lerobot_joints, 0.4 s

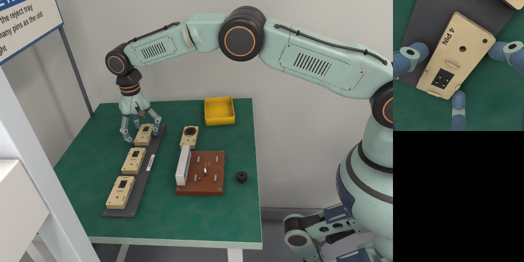R joints 11 51 46 3 72 -12, 639 -124 822, 0 1 -100, 100 1 0, 74, tips 0 -45 146, 39 22 147, -38 22 146. Torso joints 156. Base. Camera 309 647 1376, 15 -80 -58, -99 -11 -10
{"j1.pos": 10.9, "j2.pos": 50.9, "j3.pos": 46.1, "j4.pos": 2.6, "j5.pos": 72.0, "j6.pos": -12.1, "grip.pos": 52, "thumb_x.pos": 0.0, "thumb_y.pos": -45.0, "thumb_z.pos": 146.2, "index_x.pos": 39.1, "index_y.pos": 22.0, "index_z.pos": 146.5, "middle_x.pos": -38.4, "middle_y.pos": 22.5, "middle_z.pos": 146.0, "t1.pos": 156.1, "forward.pos": 0.0, "left.pos": 0.0, "turn_left.pos": 0.0}

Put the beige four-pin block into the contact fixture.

{"j1.pos": 10.9, "j2.pos": 50.9, "j3.pos": 46.1, "j4.pos": 2.6, "j5.pos": 72.0, "j6.pos": -12.2, "grip.pos": 37, "thumb_x.pos": 0.0, "thumb_y.pos": -33.3, "thumb_z.pos": 145.6, "index_x.pos": 28.0, "index_y.pos": 16.1, "index_z.pos": 145.3, "middle_x.pos": -28.4, "middle_y.pos": 16.5, "middle_z.pos": 146.0, "t1.pos": 156.1, "forward.pos": 0.0, "left.pos": 0.0, "turn_left.pos": 0.0}
